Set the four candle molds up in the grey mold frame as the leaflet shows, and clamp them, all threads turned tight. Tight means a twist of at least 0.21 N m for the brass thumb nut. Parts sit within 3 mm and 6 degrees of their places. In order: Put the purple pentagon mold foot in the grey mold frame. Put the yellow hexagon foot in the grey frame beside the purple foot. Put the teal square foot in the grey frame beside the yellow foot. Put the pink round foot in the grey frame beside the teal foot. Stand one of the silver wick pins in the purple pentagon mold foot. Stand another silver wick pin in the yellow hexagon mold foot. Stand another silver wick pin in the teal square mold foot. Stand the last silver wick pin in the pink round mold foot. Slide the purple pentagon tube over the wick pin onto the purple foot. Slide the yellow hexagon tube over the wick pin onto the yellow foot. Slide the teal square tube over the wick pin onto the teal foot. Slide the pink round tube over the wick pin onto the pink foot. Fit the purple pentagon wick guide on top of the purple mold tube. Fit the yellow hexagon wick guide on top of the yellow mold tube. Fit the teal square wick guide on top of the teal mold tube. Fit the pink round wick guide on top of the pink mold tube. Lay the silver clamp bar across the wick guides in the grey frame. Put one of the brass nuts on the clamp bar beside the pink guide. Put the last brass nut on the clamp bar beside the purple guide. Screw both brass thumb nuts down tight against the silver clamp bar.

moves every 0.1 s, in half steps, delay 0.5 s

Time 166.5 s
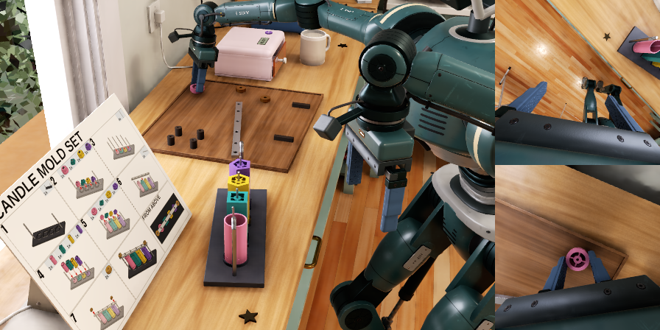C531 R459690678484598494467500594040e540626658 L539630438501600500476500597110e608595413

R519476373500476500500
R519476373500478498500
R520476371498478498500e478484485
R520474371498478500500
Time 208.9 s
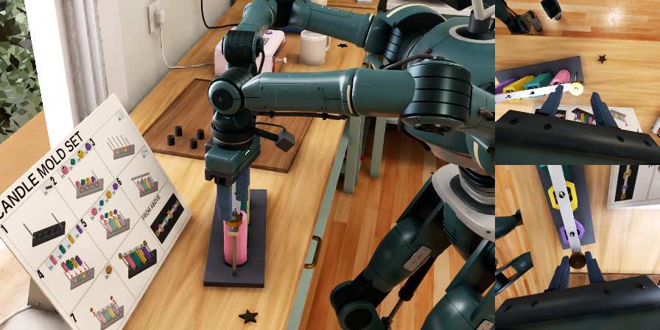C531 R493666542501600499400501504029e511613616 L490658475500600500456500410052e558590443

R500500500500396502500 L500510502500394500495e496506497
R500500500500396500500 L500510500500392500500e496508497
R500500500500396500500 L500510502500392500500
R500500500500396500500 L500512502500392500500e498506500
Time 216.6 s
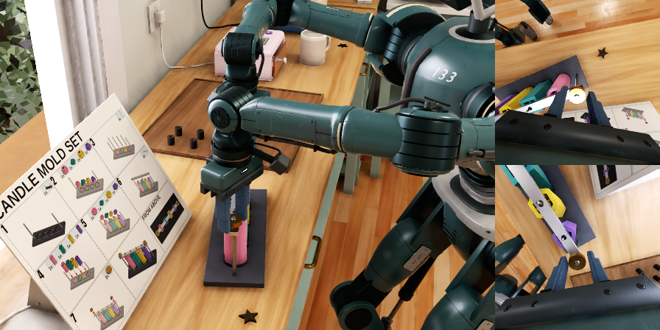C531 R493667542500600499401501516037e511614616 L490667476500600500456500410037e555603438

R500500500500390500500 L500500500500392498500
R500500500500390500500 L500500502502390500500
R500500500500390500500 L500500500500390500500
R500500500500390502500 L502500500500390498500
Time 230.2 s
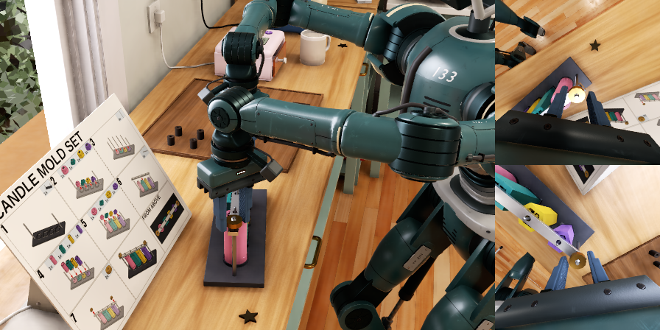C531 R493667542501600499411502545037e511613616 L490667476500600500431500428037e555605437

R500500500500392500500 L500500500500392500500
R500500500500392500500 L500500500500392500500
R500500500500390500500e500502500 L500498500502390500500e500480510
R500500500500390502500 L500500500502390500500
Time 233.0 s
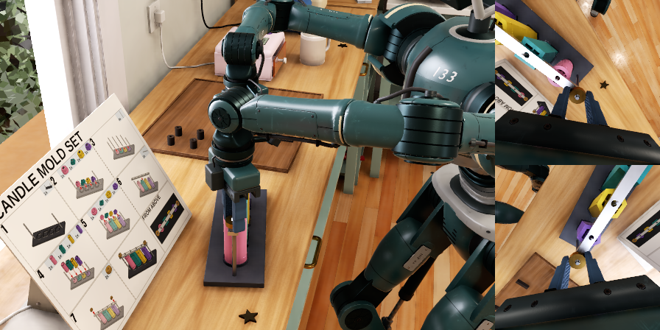C531 R493667542501600499413500451028e511616616 L490667476501600500521500402029e555602439

R500498500500610498500 L496498499500612502500
R500498500500610498500 L496498499500612502500
R500498500500610498500 L496498501500610502500
R500498500500610498500 L496498499500610502500
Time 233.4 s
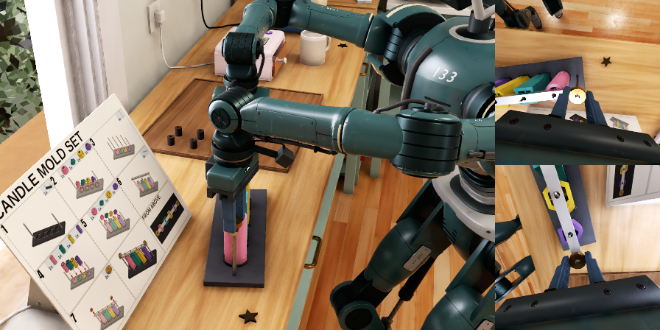C531 R493667542500600499405501531028e511613616 L490667476501600500443500418029e555604437

R500498500500608498500e504484501 L496498499500610502500e498506498
R500498500500610498500 L496498499500612502500
R500498500500610500500 L498498500500612502500
R500498500500610500500 L498498500500610502500
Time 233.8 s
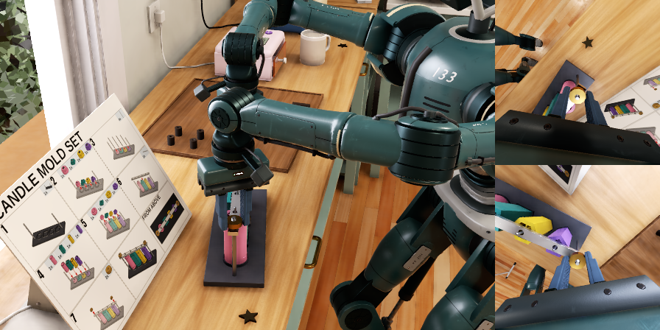C531 R493667542500600499458501591028e511612616 L490667476501600500401500486029e555607437

R500498500500610498500 L498498500500610500500
R500498500500610498500 L498498500500610500500e500502500
R500498500500610498500 L498498500500610502500
R500498500500602498500e505480497 L498498500500602502500
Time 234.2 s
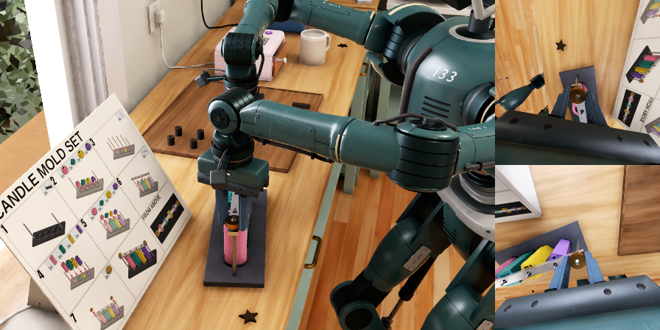C531 R493667542501600499537501593028e512609615 L490667476500600500422500563029e555609436

R500498500500564498500 L498498498500564500500
hold
L498498498500504500500
hold
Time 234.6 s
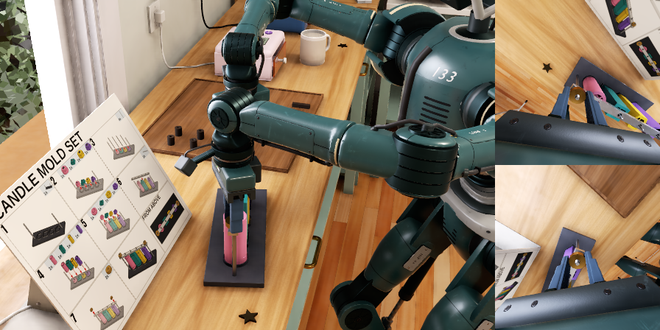C531 R493667542501600499593500536028e513607615 L490667476500600500494500600029e554611436

hold
hold
R500498500500500500510 L498498498500498502510
R500498500500492500509 L498498498500488502508
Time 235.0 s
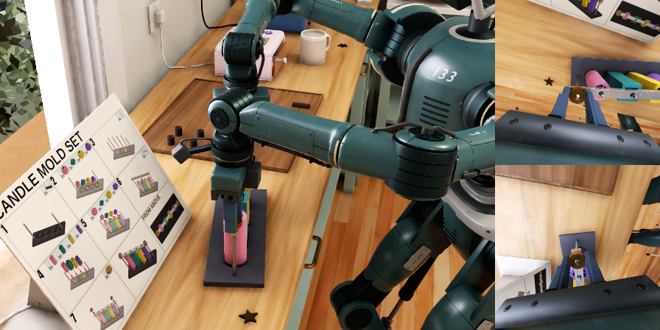C531 R493667542501600498600500508028e513605615 L490667476500600500523500597029e554612436

R500498500502454500500 L500500500500452500500
R500502500502412500500 L500500500500412498500
R500502500500392500500 L500500500502394500500
R500500500500390500500 L500500500502390500500
R500500500500390500500 L500500500500390500500e504484503
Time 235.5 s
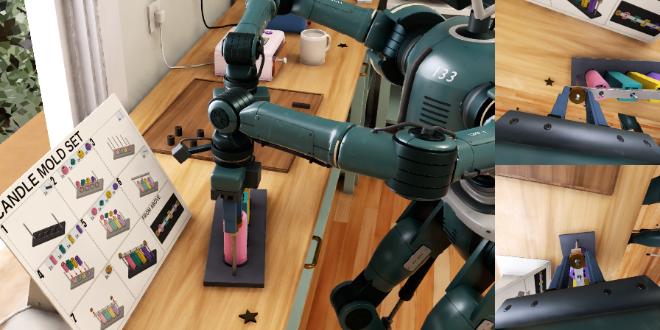C531 R493667542500600498599500510038e513605615 L490667476499600500519500598037e554611435

R500500500500390502500 L500500502500390500500
R500500500498392502500 L502500502500390500500
R500500500500392502500 L502500500502390500500
R500500500500390502500e500504502 L500500500502392500500
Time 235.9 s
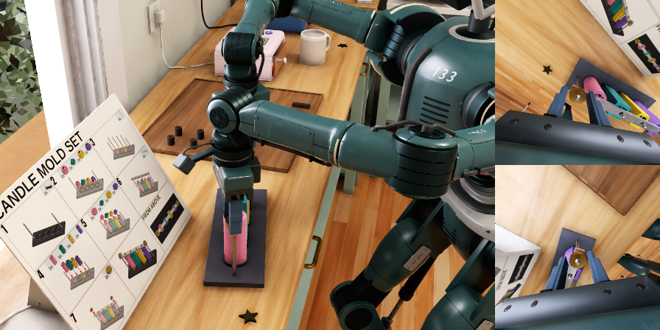C531 R493667542501600499575500567037e512608615 L490667476500600500459500591037e555611436

R500500500500390500500 L500500500502390500500
R500500500500390500500 L500500500500390500500
R500500500500390502500 L500500500500390500500e501484506
R500500500500390502500 L500500500500390500500
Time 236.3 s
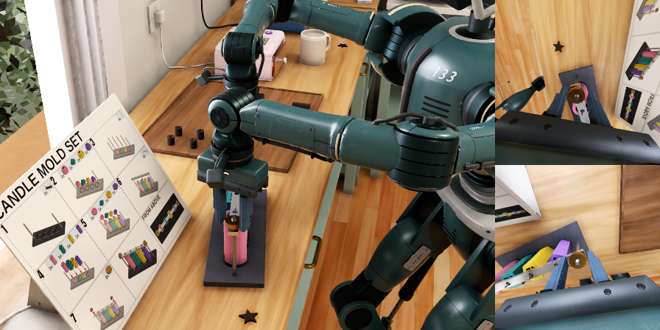C531 R493667542501600499493501600037e512611616 L490667476500600500402500522037e555608436

R502500502500390500500 L500498500502390500500
R500500500498390500500 L500500500502392500500
R500500500498392502500e500504502 L500500500500392500500
R500500500500390502500 L500500502500390498500
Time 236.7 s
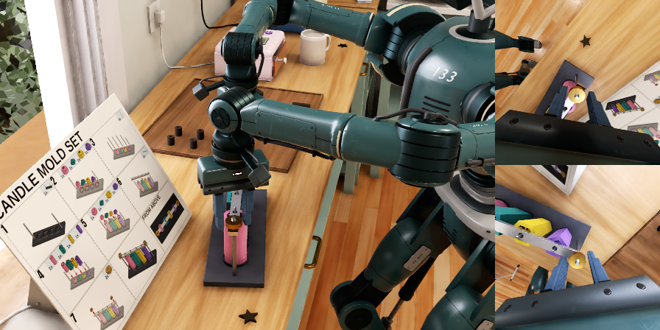C531 R493667542501600499428501570037e511613616 L490667476500600500412500452037e555606437

R500500500500390502500 L500500500500390500500e502480509
R500500500500390500500 L500500498500390500500
R500500500500392500500 L500498500502390500500
R500500500500390502500 L500500502502390500500
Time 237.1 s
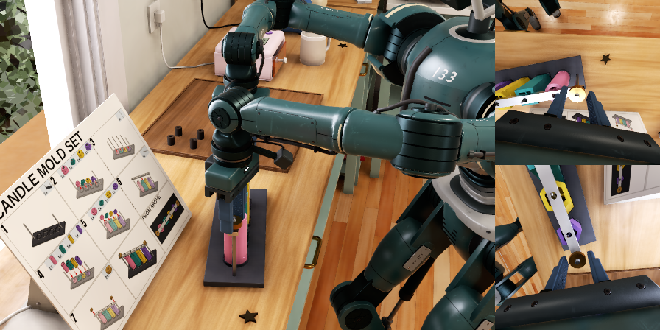C531 R493667542501600499400501495037e511615616 L490667476500600500475500403037e555603438

R500500500500390502500e500502500 L500502502500392500500
R500500500500390502500 L500500500500392498500
R500500500500392500500 L500498500500390500500e502478513
R500500500500390500500 L500500500500390500500
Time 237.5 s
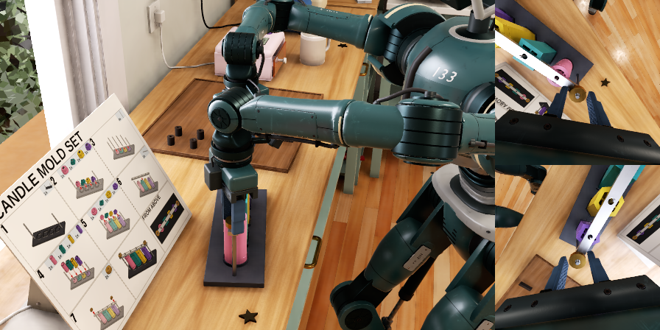C531 R493667542501600499444500417037e511617616 L490667476500600500563500422037e556600439

R500500500500390502500 L500500500500392500500
R500500500500390502500 L500500500500390498500
R500500500500398500483 L500500500502398500483
R500500500500438500500 L500500500502438500500
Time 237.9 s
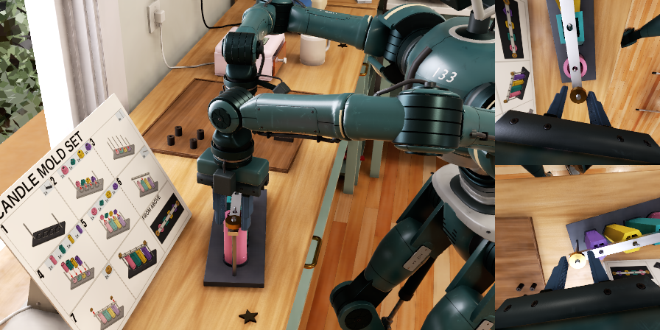C531 R493667542500600499512499401037e510618616 L490667476500600500598500482037e556596441

R500500500500486500500 L502500500500486500500
R500500500500542500500e502490502 L498498500500542500500
R500500500500586500500 L498498500500586500500
R500500500500604498500 L498498500500604500500
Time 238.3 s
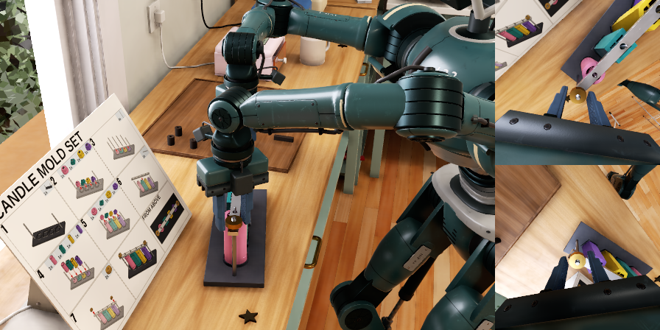C531 R493667542501600499581499441037e510620616 L490667476500600500580500559037e556593444

R500500500500606498500 L498498498500608502500e500512492
R500500500500608498500 L498498498500608502500
R500500500500608498500 L498498498500608502500
R500500500500606498490 L496498497500608502500
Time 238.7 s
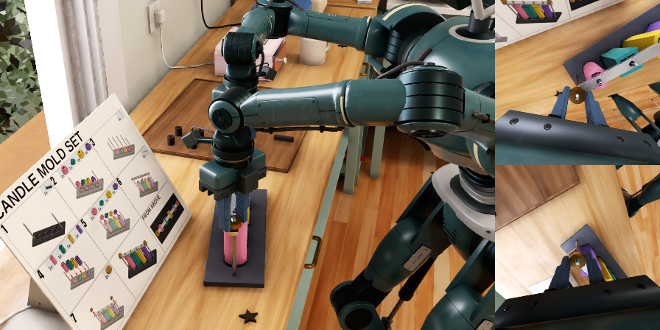C531 R493667542501600499578499437028e510619616 L490667476500600500583500556029e556594443

R500500500500608498500e502488500 L496498497500608502500
R500500500500608498500 L496498497500606502500
R500500500500600498500 L496498497500600502500
R500500500500562498500 L494498499500564502500
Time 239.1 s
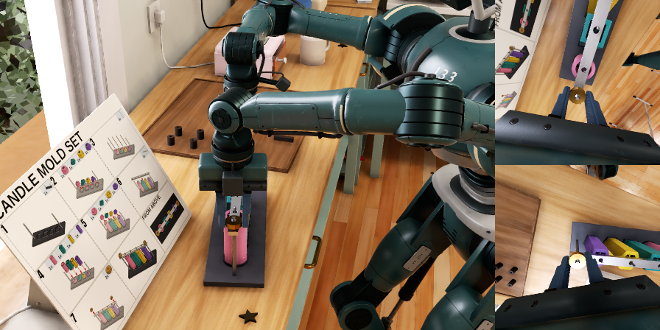C531 R493667542500600499509499400028e510618616 L490667476501600500598500479029e556597441

R500500500500522498500 L496498499500524502500
hold
hold
hold
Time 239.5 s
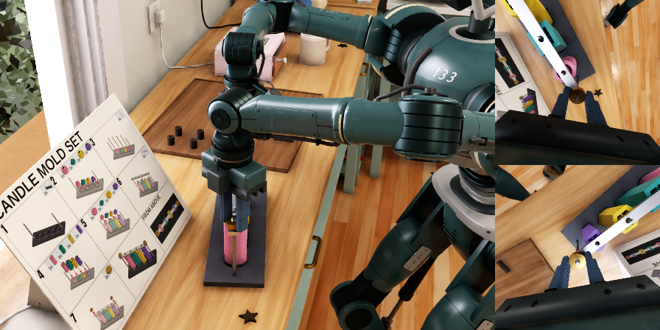C531 R493667542500600499435499424028e511616616 L490667476501600500554500416029e555601439

hold
hold
hold
hold
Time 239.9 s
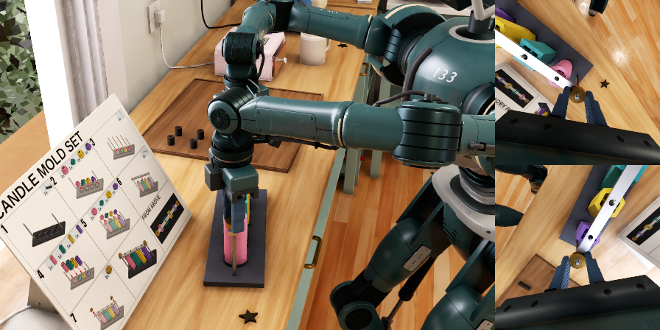C531 R493667542501600499423500437028e511616616 L490667476501600500537500407028e555602439

R500502502500534500500 L496498499500534502500
R500502502500568498500 L496498499500568502500
R500502502500582498500 L498498500500580502500e501504496
R500500500502584498500 L498498500500582502500
R500500500502584498500 L498498500500584502500
R500500500500578500500e502488500 L500498500500580500500
R500500500500550500500 L500498498500550500500
R500500500500520500500 L500498498500518500500
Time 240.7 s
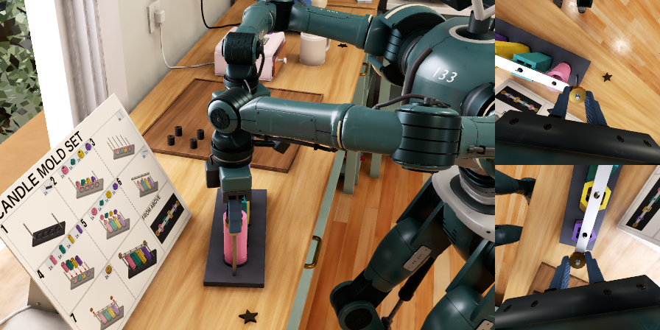C531 R493667542501600498404500471028e511616616 L490667476500600500500500400029e555603438

hold
hold
R500500500500536500500 L500498498500534500500
R500500500500570498500 L500498498498568500500
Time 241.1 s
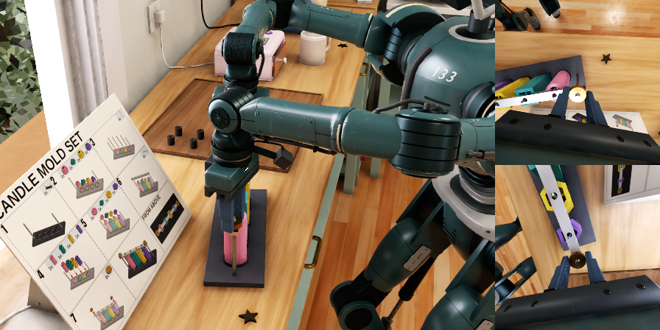C531 R493667543501600499402501522029e511614616 L490667476500600500449500414029e555605437

R500500500500582498500 L498500498498582500500
R500500500500582500500 L498500498500584500500
R500500500500584500500 L498500498500584500500
R498500500500580498500 L499500496500578502500e500502498
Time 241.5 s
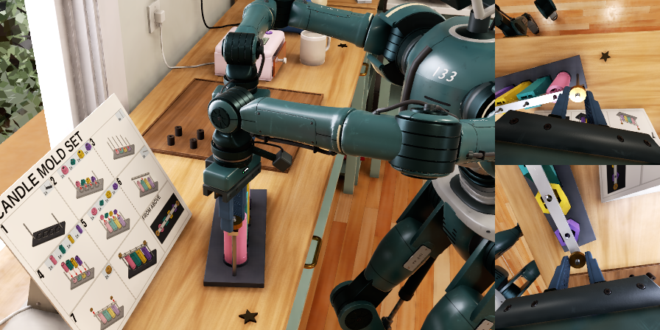C531 R493667543500600499405501532029e511613616 L490667476500600500442500419029e555605437

R498500500500550498500 L496500497500550502500
hold
hold
hold
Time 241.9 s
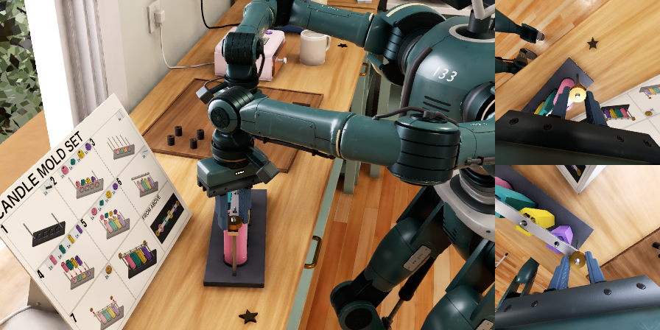C531 R493667543501600499446501584029e511613616 L490667476500600500404500473030e555607437

L496500499500534500500
L496500499498568500500
L496500499498582502500
L496500499500584502500
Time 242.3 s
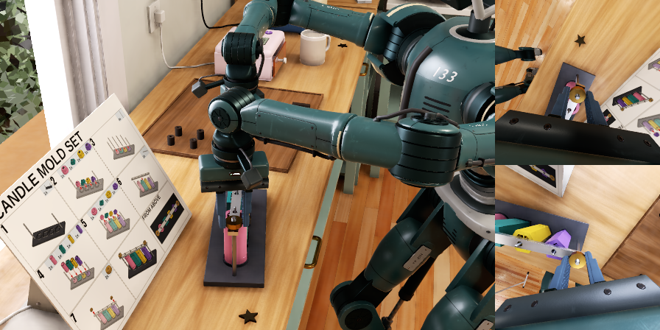C531 R493667542501600499458502591028e511612616 L490667476500600500401500488029e555607436

L498500502500584502500
L498500502500578500500
L500500502500548500500
L500500502500520500500
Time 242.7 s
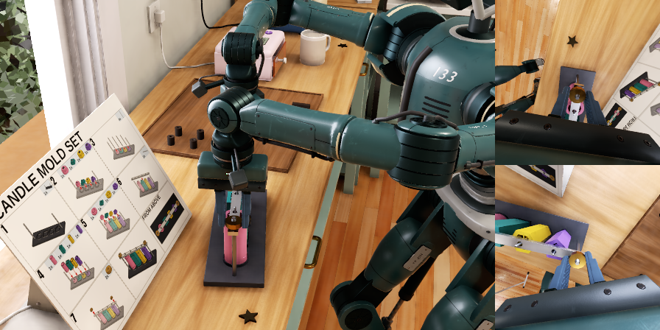C531 R493667542501600499458502591028e511612616 L490667476501600500404501526030e555609436

hold
hold
hold
hold
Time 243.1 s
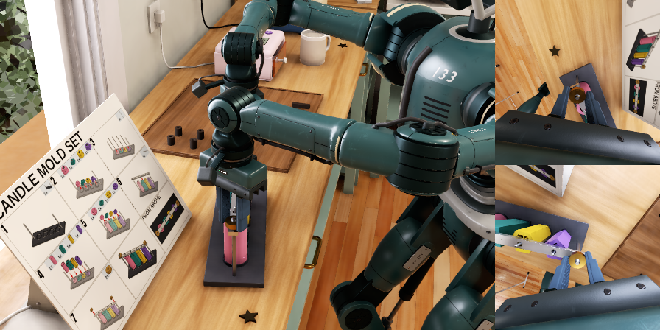C531 R493667542501600499458502591028e511612616 L490667476500600500428500570029e554610436

hold
L500502502
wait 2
R500500500500512500500 L500502502500512500500
R500500500500522500500e502490500 L500502502500522500500
R500500500500526500500 L500502502500526500500
R498500500500526500500 L498500502502526500500
R498500500500528500500 L498500502502526500500
R500500500500528500500 L498500500500526500500e502496500
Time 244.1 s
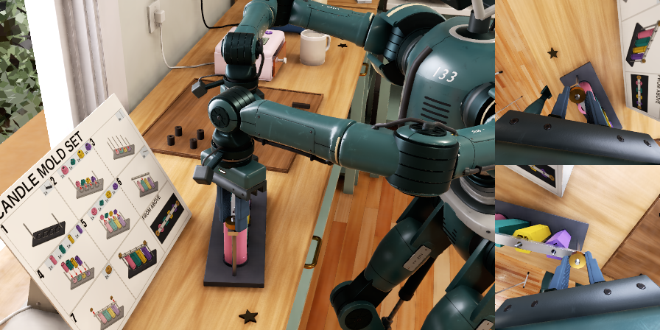C531 R493667542501600499461501592029e511612616 L490667476500600499432500573029e554610436

R500500500500526500500 L498500502500526500500
R500500500500524498500 L498500502500524500500
R500500500500524498500 L500500502500526500500
R500500500500524500500 L500500502500526502500
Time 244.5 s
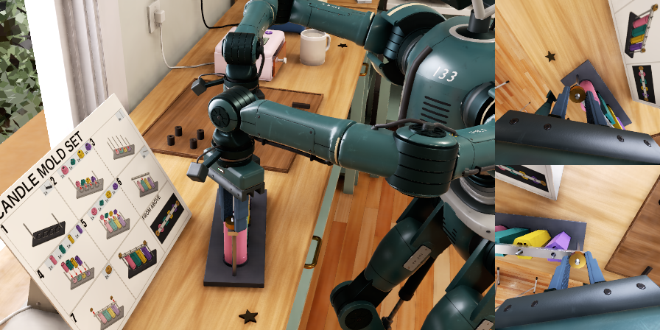C531 R493667542501600499476501597029e512611616 L490667476500600500444500583029e554611436

R500500500500526500500 L500500502500528502500
R500500500500528500500 L500500500502528500500
R500500500500528500500 L500500500500526500500
R500500500500528500500 L498500500500526500500
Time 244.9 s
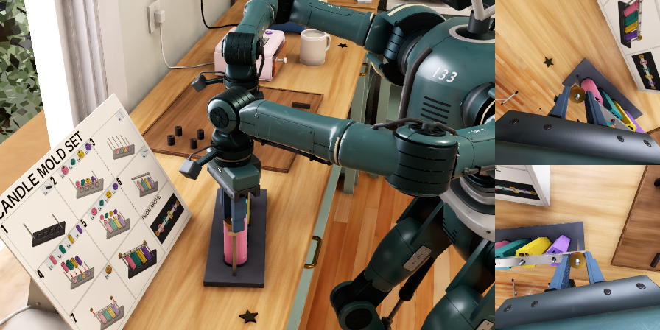C531 R493667542501600499497501600028e512611616 L490667476500600500462501592029e554611436

R500500500500526500500 L500500500500526500500
R500500500500526500500 L500500500500526500500
R500500500500526500500 L500500500500526500500
R500500500500526500500 L500500500500524500500
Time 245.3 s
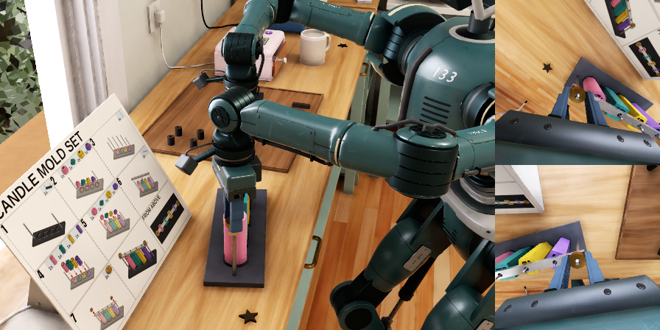C531 R493667542501600499515501599029e512610616 L490667476500600500480500598029e554611436

R500500500500524500500 L500500500500524500500
R500500500500524500500 L500500500500524500500
R500500500500524500500 L500500500500526500500
R500500500500524500500 L500500500500526500500
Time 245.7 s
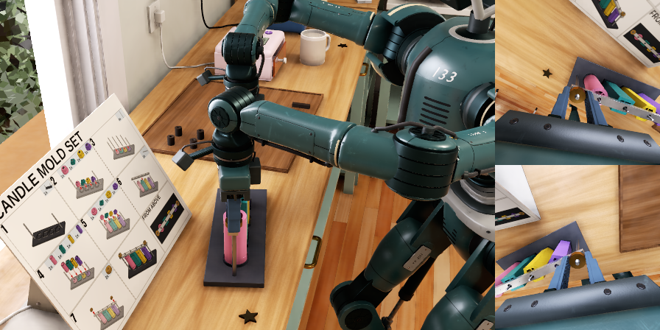C531 R493667542501600499531501595029e512610616 L490667476500600500496500600029e554612436

R500500500500516500500
hold
L500500498500504500500
hold
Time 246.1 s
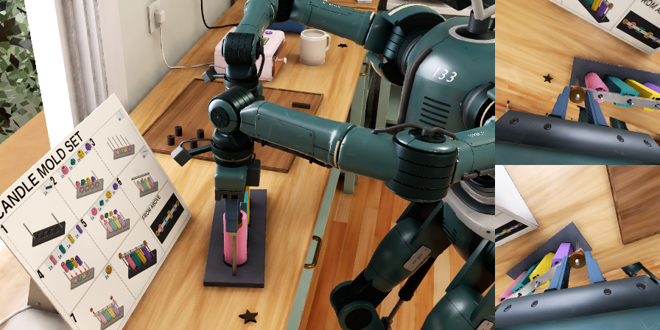C531 R493667542500600499547500588028e512609615 L490667476500600500513500599029e554612435

hold
R500500500500504500520 L500500498498502500519
hold
hold
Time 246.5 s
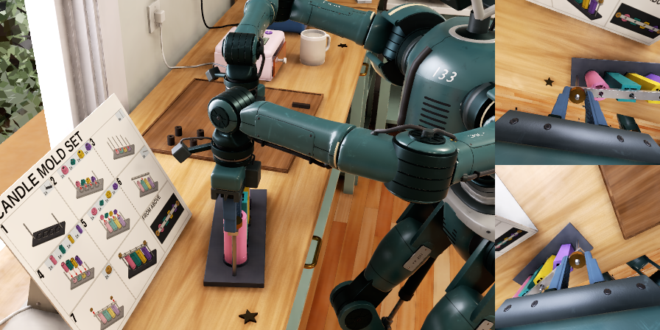C531 R493667542500600499554500584028e512609615 L490667476500600500522500598029e554613435

hold
L500500502
hold
R500496500500500500509 L500496500500500500510
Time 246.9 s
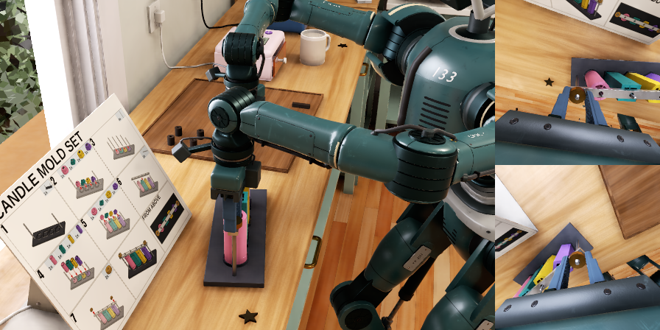C531 R493667542500600499555500584038e512609615 L490667476500600500522500597034e554612435

R500476500 L500476500
R502452500500500500520e506474499 L502452500502500500519
R511434498e510464500 L513434498
R524428493 L524428493500500500500
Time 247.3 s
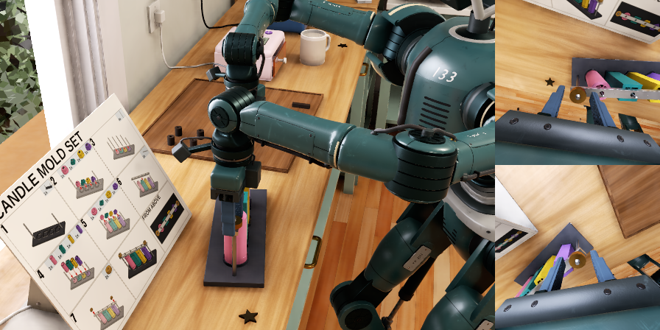C531 R493667542500600499555500583048e512609615 L490667476500600500523500597048e554612436

R544438486 L543438488e531466480
R558454483 L558454483
R556468485 L556468483
R543480488 L543480488
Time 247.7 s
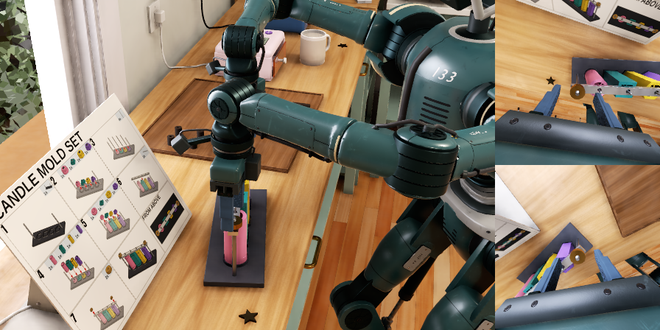C531 R493660543500600499555500583070e513604615 L490660476500600500523500597070e555608435

R524490494 L523490496
hold
hold
hold
